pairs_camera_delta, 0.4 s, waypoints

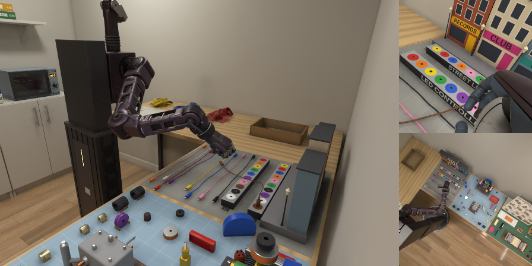R 86 81 888, 8 75 66, 96 13 -26, 7, tips 14 25 90, 15 54 92, 5 36 62, -8 33 55, -18 33 50. Base. Camera 490, 3 -94 -35

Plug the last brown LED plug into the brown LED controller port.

position x=+13 y=+3 z=+66 rotation rx=+9.0 ry=-23.5 rz=-9.5 thumb thumb_x=+1 thumb_y=+0 thumb_z=+0 index index_x=+0 index_y=+0 index_z=+0 middle middle_x=+0 middle_y=+0 middle_z=+0 ring ring_x=+0 ring_y=+0 ring_z=+0 little little_x=+0 little_y=+0 little_z=+0 | base forward=+0 left=+0 turn_left=+0.0
